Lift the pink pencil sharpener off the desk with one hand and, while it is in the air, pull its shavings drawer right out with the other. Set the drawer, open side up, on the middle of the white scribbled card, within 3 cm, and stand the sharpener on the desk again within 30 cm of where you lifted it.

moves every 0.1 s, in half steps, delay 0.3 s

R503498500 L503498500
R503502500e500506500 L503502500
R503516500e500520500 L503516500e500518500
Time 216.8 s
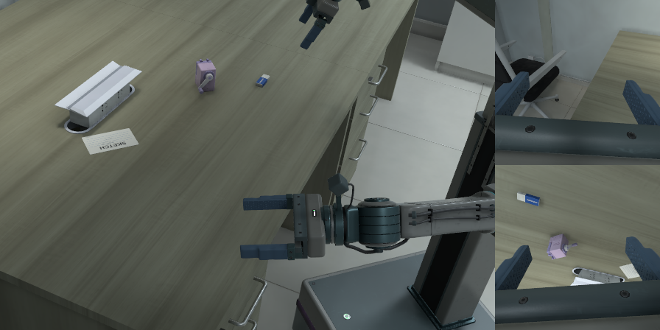C538 R551690638463592511499511401110e611629712 L513685447401516502503506600110e651684480

R502536499e505542496 L502536499e500536500
R502554499e512564493 L502554499e498550501
R502564499e519576489 L502564499e498556501
R503560500e513568494 L502560499e498556501
R503554500e503558497 L503554500e500554500
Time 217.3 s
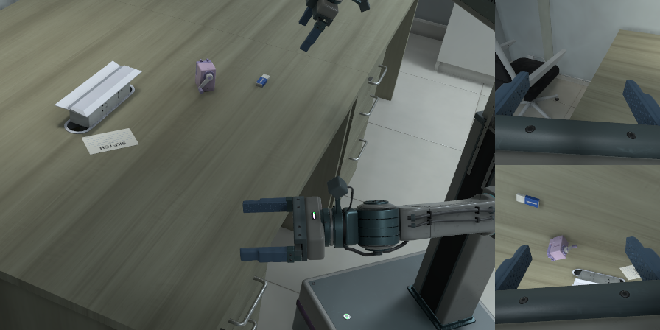C538 R551693638463592511499511401110e612631712 L513687447401516502503506600110e651686480

R503544500e491544505 L503544500e499552498
R502532499e479528509 L503532500e500548497
hold
hold
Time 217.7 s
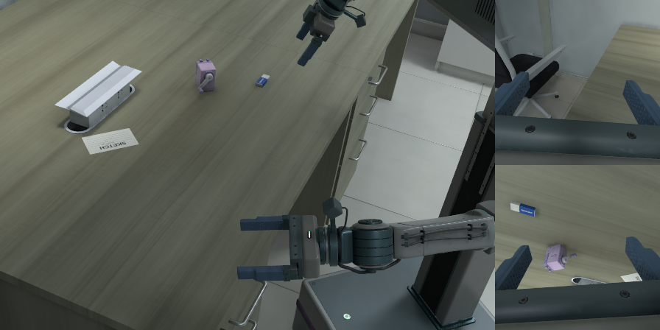C538 R551704638463592511499511401110e614643711 L513698447401516502503506600110e650695481

hold
hold
hold
R503498500
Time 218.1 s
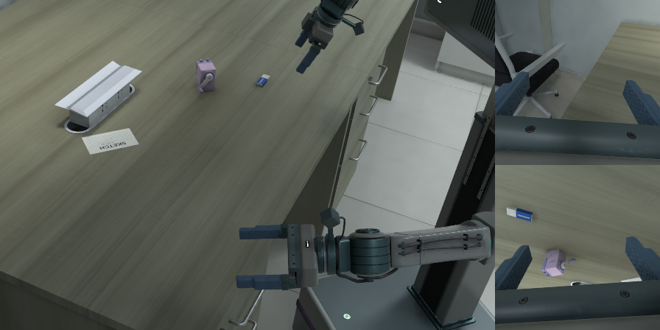C538 R550708638463592511499511401110e611646712 L513702447401516502503506600110e650701480

R503498500500502500464 L502498499
R500498500499508498500
R496498501500516497500
R493498501499524496500
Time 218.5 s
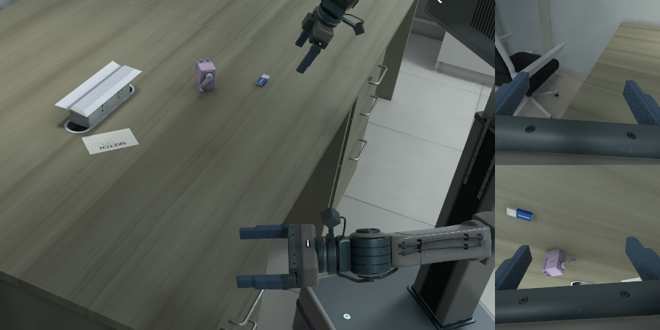C538 R551708638463592511499511401110e611646712 L513702447401516502503506600110e651701480

R491500502501530494500
R490500503498536494500
R487500503498542491500
R487500503495546491500
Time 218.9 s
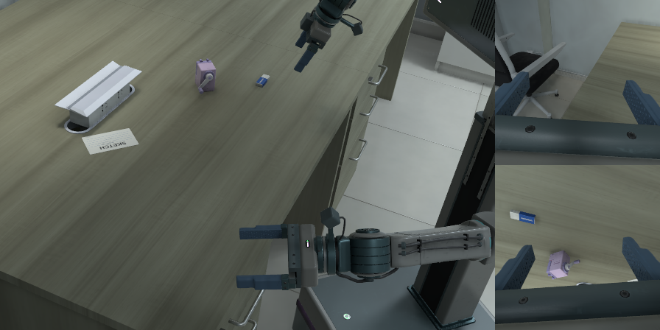C538 R550708638466593514489511401081e613653709 L513702447401516502503506600110e650701480

R486500501495548491500
R486500501495548491500
R486500501495548491500
R486500501494548492500
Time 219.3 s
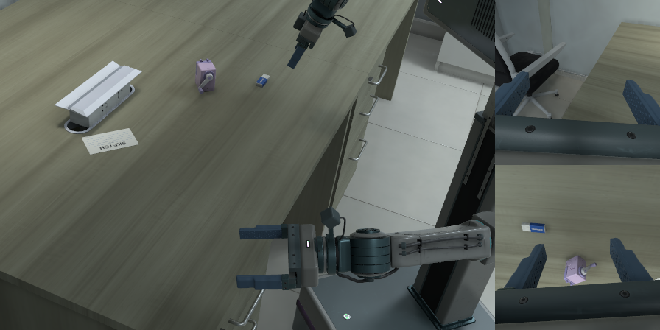C538 R548708639473594519470511405074e612661704 L513702447401516502503506600110e650701480

R486500501495548494500
R486500501493548495500
R486502501492548494500
R486500501492548494500
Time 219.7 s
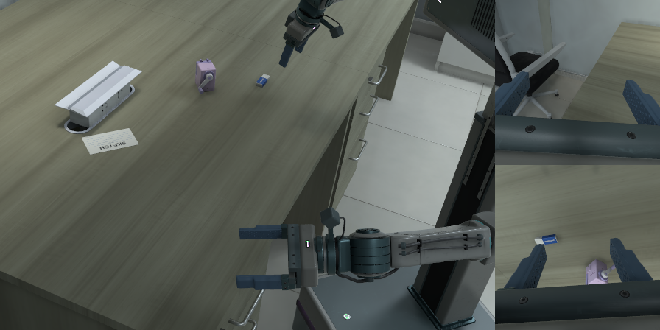C538 R544709639485596522442510419074e606668698 L513702447401516502503506600110e651701480

R484500500492548494500
R484500500492548496500
R485500497492548496500
R485500497490548498500
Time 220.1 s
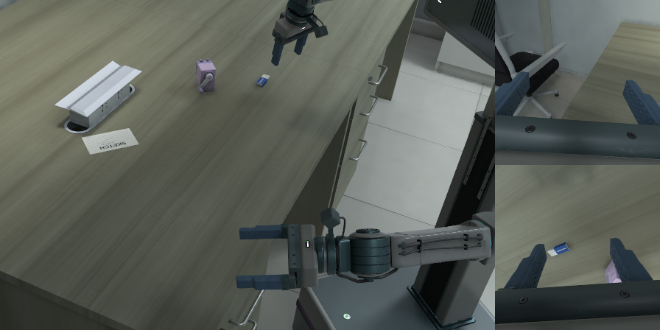C538 R542709640495598521422509438074e601669697 L513702447401516502503506600110e651701480

R485500497490548498500
R483500498490548498500
R483500498490548498500
R483500498489548499500
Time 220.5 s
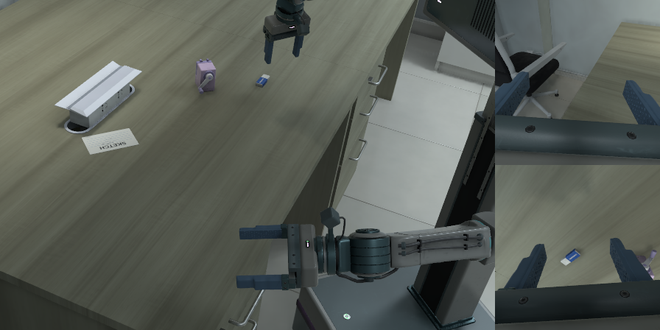C538 R539710639502599516408509461074e597667697 L513702447401516502503506600110e651701480

R483500498490548500500
R482500497488548502500
R482500497490548503500
R480500498490548503500
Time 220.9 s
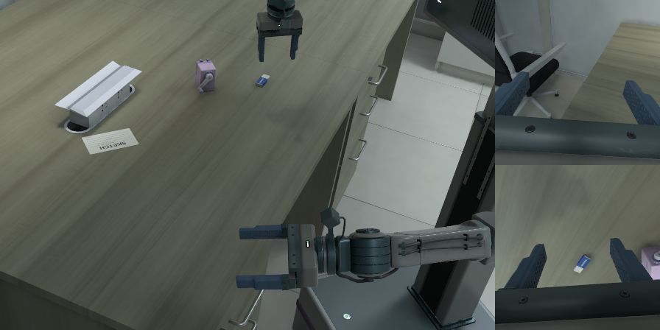C538 R536710639507599510402508485074e594664699 L513702447401516502503506600110e651701480

R480500498490548503500
R480500498490548503500
R480500498490548503500
R479500497491548505500
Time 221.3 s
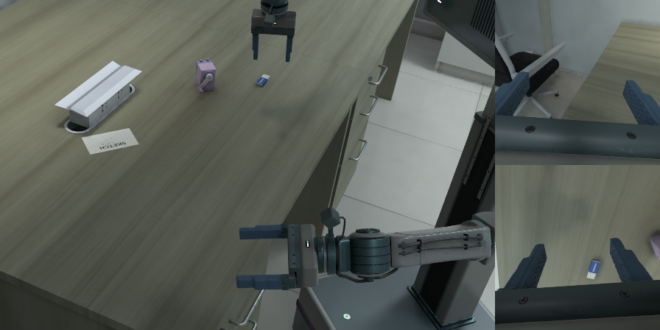C538 R532711639507600501401507516074e591658703 L513702447401516502503506600110e651701480

R479500497491548505500
R479500497492548506500
R479500499492548506500
R479500499494548508500
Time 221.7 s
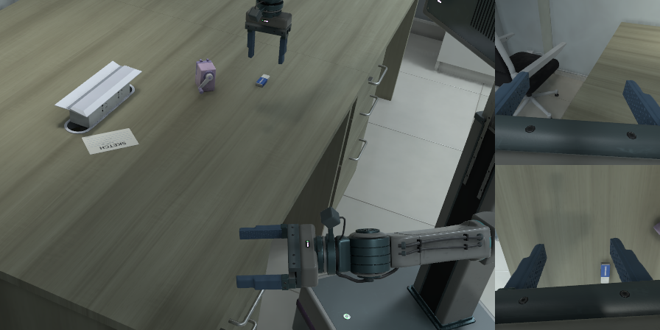C538 R528711638504600494410507542074e590653705 L513702447401516502503506600110e651701480

R479500499494548508500
R479500499494548508500
R477500501494548508500
R477500501495548509500
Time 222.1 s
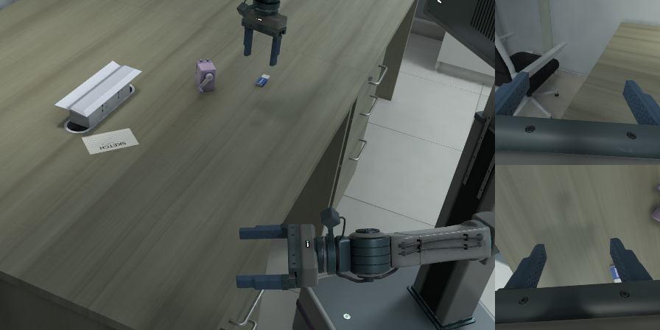C538 R525712638499599490422506563074e590650707 L513702447401516502503506600110e651701480

R478502502495548509500
R478502502496548511500
R478500502496548511500
R478500502498548510500
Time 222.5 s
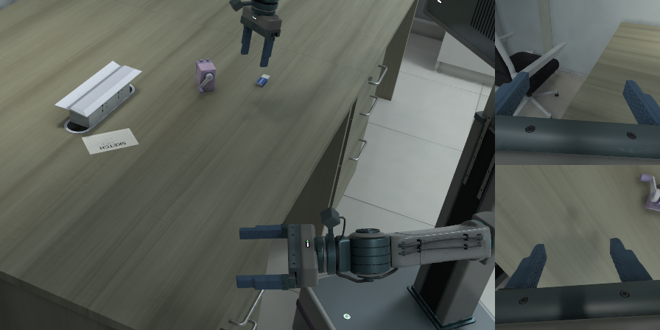C538 R520712638490599488446505584074e590648708 L513702447401516502503506600110e651701480

R478500502498548510500
R477500504499548511500
R478502505500548510500
R478502505500548510500
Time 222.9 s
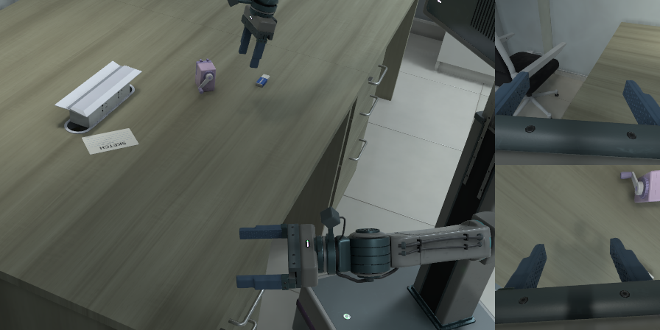C538 R516713639482598490471505596074e591651707 L513702447401516502503506600110e651701480

R480502504500548510500
R478500505502548512500
R479500507503548510500
R479502507503548510500
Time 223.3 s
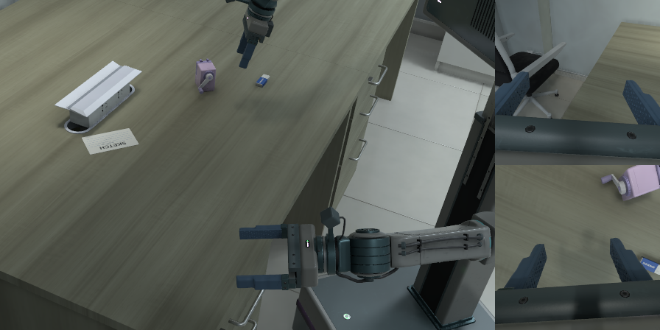C538 R512714640475597495495504600074e592656704 L513702447401516502503506600110e651701480

R481502508505548509500
R482502507505548509500
R482502507506548508500
R482502507508548509500
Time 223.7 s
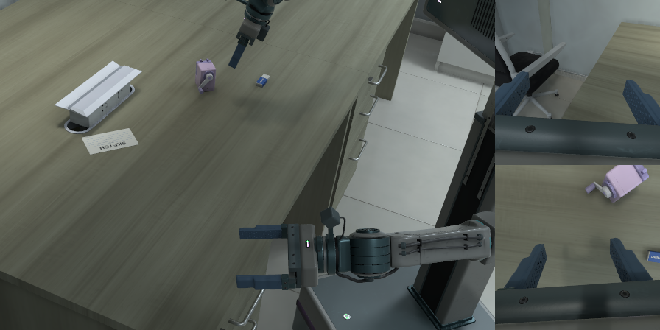C538 R508715641469595505526503596074e594668696 L513702447401516502503506600110e651701480

R484504508508548509500
R484504508508548509500
R485504510506548508500
R485504510508548506500
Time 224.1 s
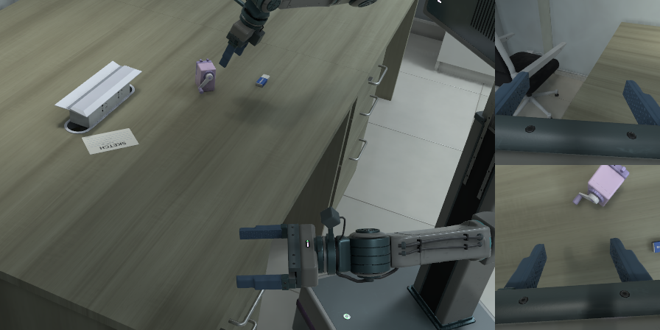C538 R505716642467593518552502585074e594678685 L513702447401516502503506600110e651701480

R485504510508548506500
R486504509509548505500
R488506510509548505500
R490506510509546505500
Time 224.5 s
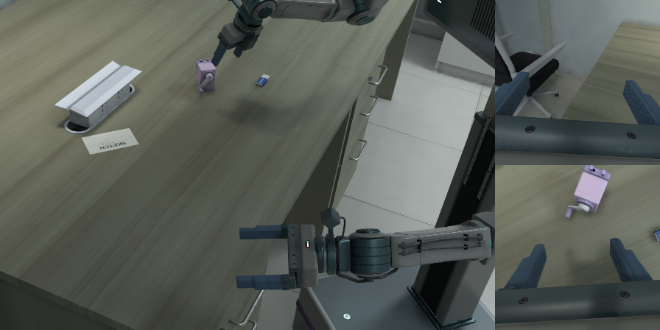C538 R502717644470590531574501568074e591686674 L513702447401516502503506600110e651701480

R490508510508544504500
R485516513507532502500
R480526517504520502500
R483524517503508500500
